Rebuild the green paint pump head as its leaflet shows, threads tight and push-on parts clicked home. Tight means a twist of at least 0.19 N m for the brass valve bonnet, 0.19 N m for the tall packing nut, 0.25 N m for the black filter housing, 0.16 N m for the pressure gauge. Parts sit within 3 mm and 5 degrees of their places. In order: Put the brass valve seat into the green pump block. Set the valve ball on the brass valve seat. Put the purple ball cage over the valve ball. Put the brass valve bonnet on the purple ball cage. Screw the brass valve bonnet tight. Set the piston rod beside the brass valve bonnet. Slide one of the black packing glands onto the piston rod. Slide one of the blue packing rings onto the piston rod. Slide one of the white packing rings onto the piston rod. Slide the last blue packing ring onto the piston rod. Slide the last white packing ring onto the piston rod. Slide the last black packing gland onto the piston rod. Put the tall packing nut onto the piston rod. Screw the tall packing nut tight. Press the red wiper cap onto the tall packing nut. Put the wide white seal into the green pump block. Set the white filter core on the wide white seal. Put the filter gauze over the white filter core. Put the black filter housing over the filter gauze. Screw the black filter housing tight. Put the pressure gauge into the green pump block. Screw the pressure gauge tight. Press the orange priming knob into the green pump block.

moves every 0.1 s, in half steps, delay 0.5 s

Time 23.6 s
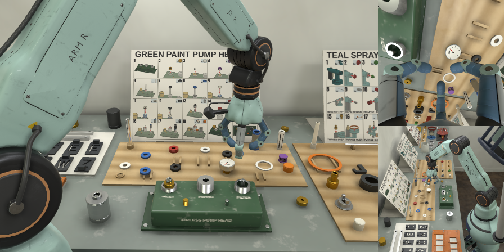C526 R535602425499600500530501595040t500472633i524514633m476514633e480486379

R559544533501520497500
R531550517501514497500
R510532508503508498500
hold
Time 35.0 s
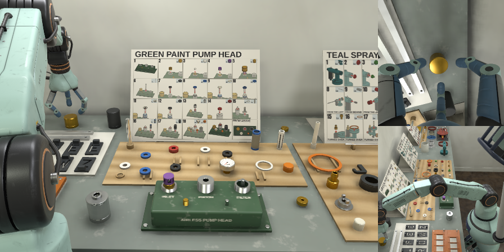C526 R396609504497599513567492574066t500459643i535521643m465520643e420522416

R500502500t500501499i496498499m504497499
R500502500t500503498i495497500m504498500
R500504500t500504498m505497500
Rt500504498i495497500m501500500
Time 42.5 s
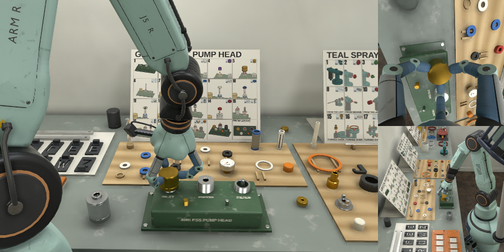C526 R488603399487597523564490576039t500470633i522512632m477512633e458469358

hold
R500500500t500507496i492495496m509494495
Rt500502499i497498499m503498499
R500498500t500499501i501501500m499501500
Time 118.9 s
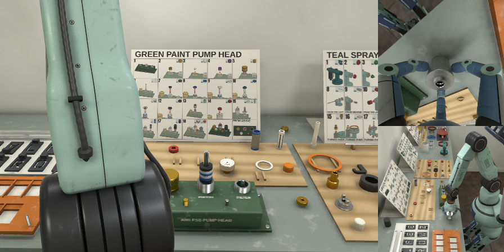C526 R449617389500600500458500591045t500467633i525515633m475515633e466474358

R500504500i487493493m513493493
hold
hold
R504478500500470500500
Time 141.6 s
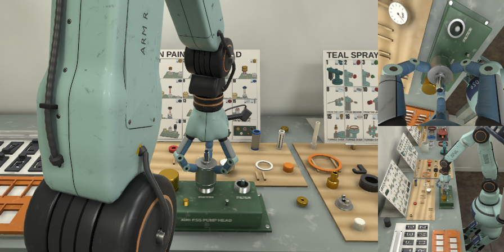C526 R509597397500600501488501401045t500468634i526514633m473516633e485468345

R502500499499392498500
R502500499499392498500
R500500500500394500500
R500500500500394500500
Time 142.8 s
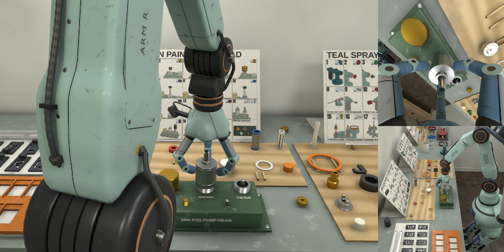C526 R509597397500600500587500549053t500466635i530517636m470517636e485468345

R500500500499394498500
R500500500499392498500
R500500500499392498500
R500500500497392499500
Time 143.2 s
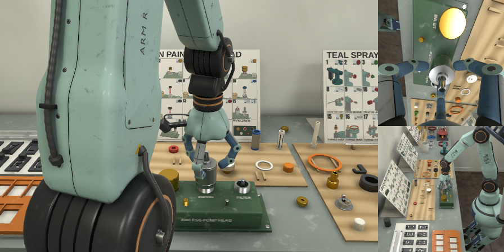C526 R509597397500600500514500599053t500466635i530517636m470517636e485468345

R500500500498392501500
R500500500500394500500
R500500500502392499500
R500500500499392498500
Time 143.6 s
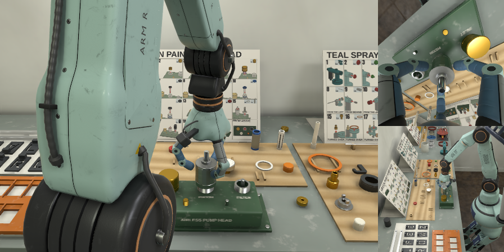C526 R509597397500600500446500584053t500466635i530517636m470517636e485468345

R500500500499392498500
R500500500500394500500
R500500500500400500500
R500500500500438500500
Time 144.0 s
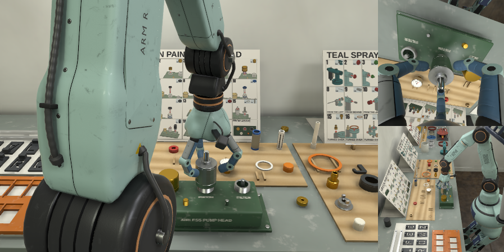C526 R509597397500600500400500509053t500466635i530517636m470517636e485468345

hold
R500500500500498500500
hold
Rt500503498i496498496m504498496
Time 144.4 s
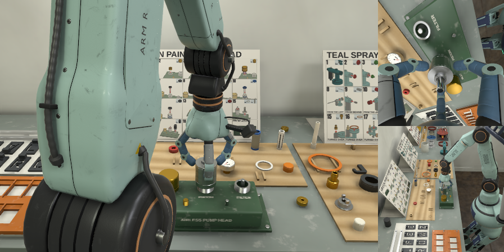C526 R509597397500600500425500433053t500466635i530517636m470517636e485468345

R500500500500502500500t500505498i496498497
R500500500500506500500t500504498i496498497m504498497
R500500500500508500500t500502499i497498499m503498499
R500500500500508500500t500497502i495497500m500499500
R500500500500514500500
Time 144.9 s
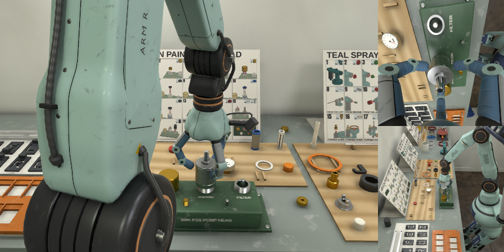C526 R509597397500600500439500421052t500466635i530517635m471517635e485468345

R500500500500526500500t500501500i497499499m503498499
R501500502500558500500t500507497i493497495m509495496
R501500502500590500500t500511495i488494492m513492493
R501500502500604500500i487494492m514491492
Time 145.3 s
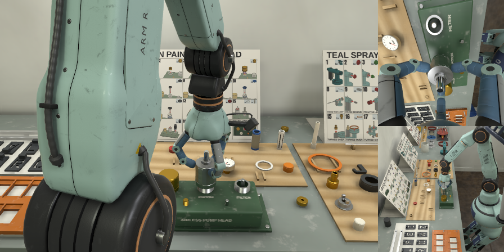C526 R509597397500600500435500424045t500469634i526515633m474516633e486468345

R501500502500608500500
R501498502500608500500
R501498502501608502500
R503498501501608502500
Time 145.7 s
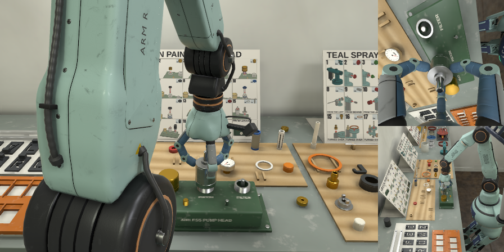C526 R509597397500600500410500457042t500470634i524513632m475516633e486469345

R503498501500608500500
R503498501500606500500
R504498500501606502500
R503498498501608502500
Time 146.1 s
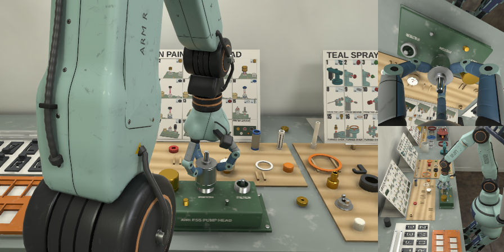C526 R509597397500600500407500536042t500470633i524513632m475516632e485469346

R503498498500608500500
R503498498500606500500
R503498498501608502500
R502498496501608502500i486496493m511490493
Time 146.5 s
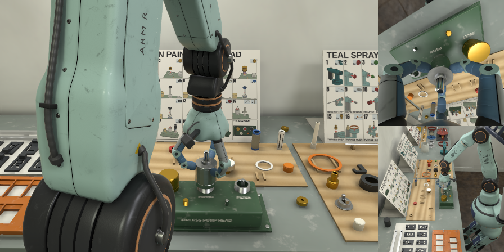C526 R509597397500600500462500593042t500471633i525513632m475517632e486469346

R502498496501608502500
R502498496503608501500
R502498496502608499500
R501498495500608500500
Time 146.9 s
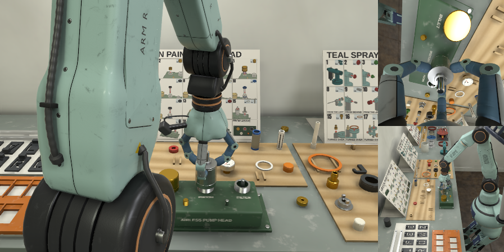C526 R509597398500600499541500591042t500470633i525512632m476517632e486469346

R500498496501606502500
R500498496501606502500
R500498496500608500500
R500498496500608500500
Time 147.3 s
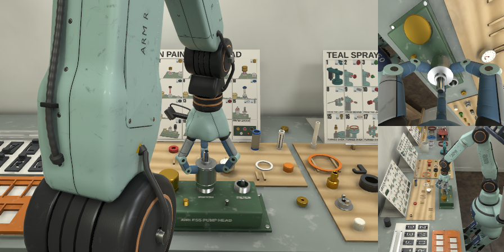C526 R509597398500600500595500532042t500470633i525513632m476516632e486469346

R500498496502608499500
R498498497502608499500
R498498497501606502500
R499498498501608502500
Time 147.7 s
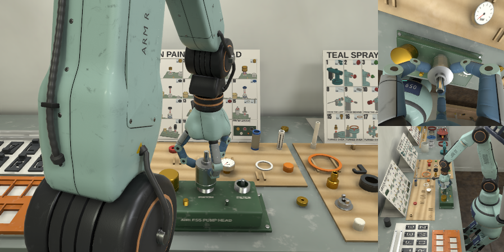C526 R509597398500600500593500463042t500470633i525513632m475516632e486469346

R497498499500600500500
R497498499500562500500
R497498499500522500500
hold
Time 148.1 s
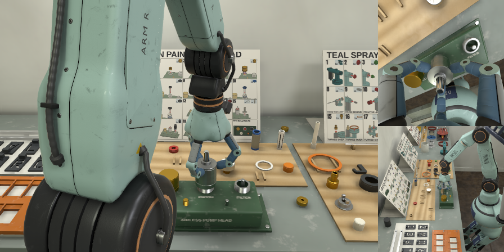C526 R510598397500600500537500407042t500470634i524513632m475515632e486469346

hold
R500500500500500500500i487497494m513491493
hold
hold
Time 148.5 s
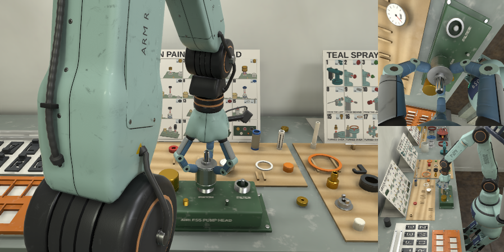C526 R510598397500600500479500402042t500470634i524513632m475515632e486469346

hold
R498498501499496498500t500506497i489497495m511493494
R498498501499492498500t500503499i495499498m505497498
R497498499500486500500t500499500i501500500m500501500
R497498499500476500500t500497500i502501500m498501501
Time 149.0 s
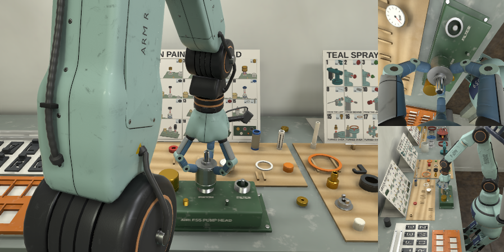C526 R510598397499600500479500402042t500470634i524513632m475515632e486469346

R498500501499442498500t500495502i504502501m496503503
R500500500499408498500t500497501i503501501m496502504
R500500500500394500500t500498501m498501502
R500500500500392500500i502501502
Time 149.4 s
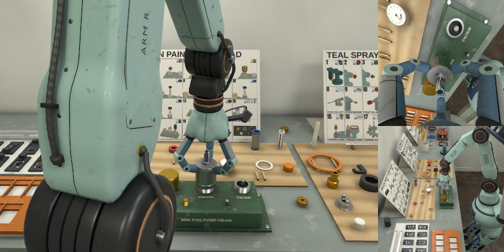C526 R509597397500600500485500401043t500469634i524514632m474515632e486469346

R500500500500390500500t500501500
R500500500500390500500m499500500
R500500500499392498500t500500501i501501501
R500500500499392498500
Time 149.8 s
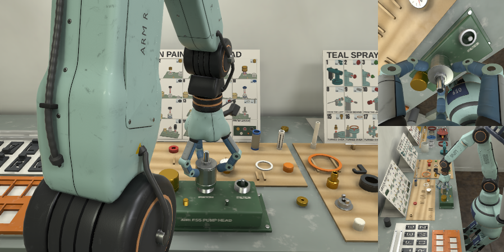C526 R509597397500600500543500410051t500465635i528515633m470518636e486469346

R500500500500392500500
R500500500500392500500
R500500500499390498500
R500500500499390498500
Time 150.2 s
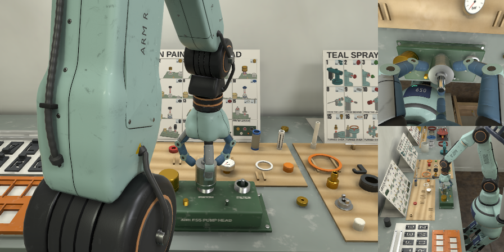C526 R509597397500600500592500461052t500466635i529516635m471517635e486469346

R500500500498392501500
R500500500498398501500
R500500500500436500500
R500500500
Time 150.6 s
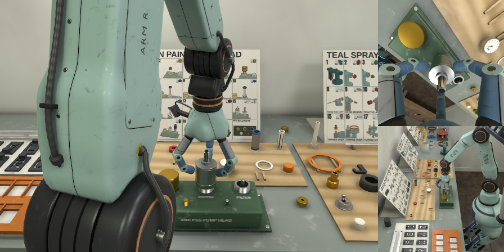C526 R509597397500600500591500541053t500465636i530517635m470517635e486469345

hold
R500500500500500500500
hold
hold
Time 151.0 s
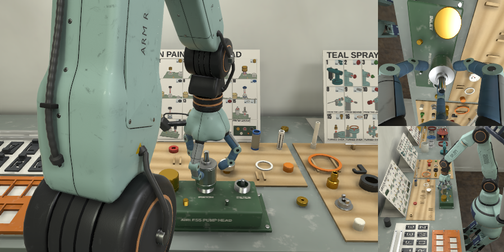C526 R509597397500600500537500593053t500465636i530517635m470517635e486469346

R500500500500504500500t500505497i496498497m505497497
R500500500500506500500t500506497
R500500500500508500500t500505497
R500500500500508500500i501501500m499500500
R500500500500514500500i501501500m498501500
R500500500500524500500t500499501i495497497m506497497
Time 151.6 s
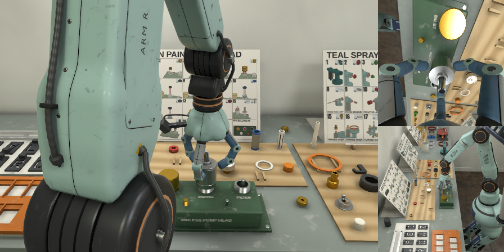C526 R509597397500600500534500594052t500466636i529517635m470517635e486469346

R500500500500552500500t500503500i489494495m511494495
R500500500500582500500t500507498i485491492m515491492
R500500500500594500500m513492493
R499500498500596500500i487494494
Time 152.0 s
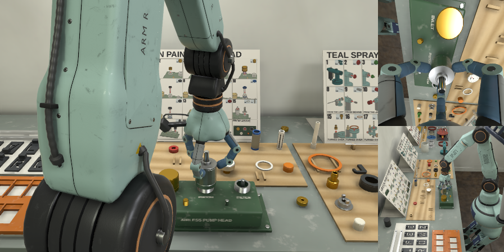C526 R509597397500600500541500591046t500470633i528516633m473516633e486469346

R499498498501598502500
R499498498501598502500i487495494
R499500498500598500500
R499500498500594500500
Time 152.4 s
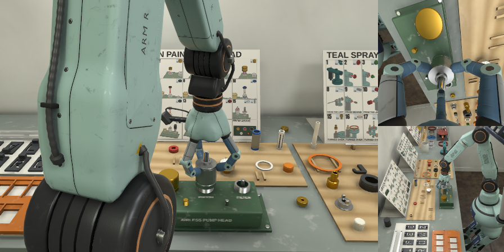C526 R509598397500600500577500564041t500471633i525513632m476514632e486469346

R499498498502576499500
R499498498502558499500
R499498498500548500500
R500498500500546500500
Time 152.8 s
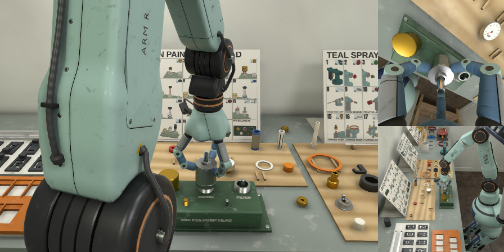C526 R509598397500600500600500496041t500471634i526513632m476514632e486469346

R500498500500544500500
R499498498501544502500
R500500500501546502500
R500500500500546500500
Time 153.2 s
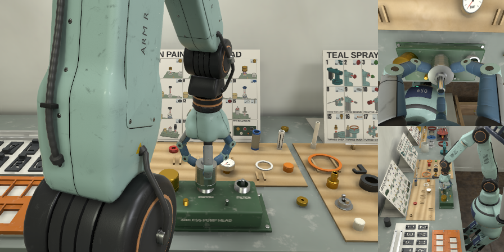C526 R509598397500600500584500446041t500471634i526513632m476514632e486469346

R500498500500544500500i487497494
R500498500500546500500
R500498500500546500500
R500498500500544500500
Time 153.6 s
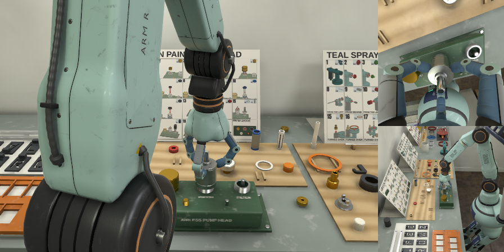C526 R509598397500600500560500420041t500471634i525512632m476514632e486469346

R500500500500546500500
R500500500500544500500
R502498499500532500500
R502498499500522500500t500507496i486498494m510491494
